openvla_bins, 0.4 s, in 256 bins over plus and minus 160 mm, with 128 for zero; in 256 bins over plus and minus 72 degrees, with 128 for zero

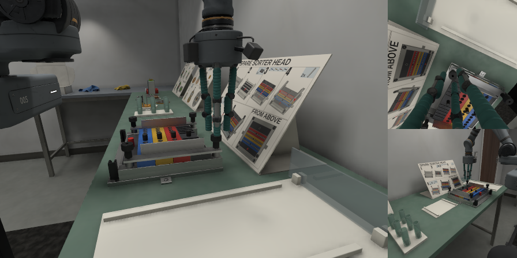R 55 -6 478, 3 95 30, -14 30 -94, 33. Base. Camera 248, -2 -95 -30

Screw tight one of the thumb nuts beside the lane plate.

126 136 132 129 168 141 26 128 128 128
